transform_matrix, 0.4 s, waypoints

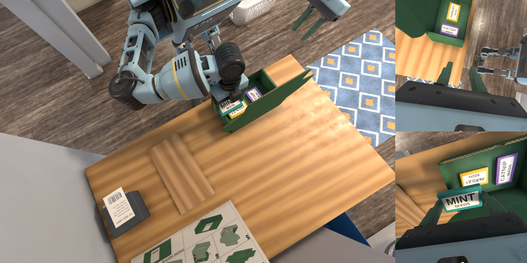R 505 -161 969, 17 0 -99, 0 100 0, 89. L 428 165 1050, 1 -50 -87, -100 -2 1, 40. Base. Camera 704 -348 1581, -26 6 -96, 49 87 -8
right matrix: -0.985 -0.003 0.170 0.505 -0.004 1.000 -0.004 -0.161 -0.170 -0.005 -0.985 0.969; gripper: 0.089
left matrix: 0.022 -1.000 0.006 0.428 -0.865 -0.022 -0.500 0.165 0.500 0.006 -0.866 1.050; gripper: 0.040
base: 0.000 0.000 0.000

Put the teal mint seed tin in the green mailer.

right matrix: -0.985 -0.004 0.174 0.508 -0.004 1.000 0.002 -0.115 -0.174 0.001 -0.985 0.969; gripper: 0.079
left matrix: 0.022 -1.000 0.006 0.428 -0.865 -0.022 -0.501 0.165 0.501 0.006 -0.865 1.050
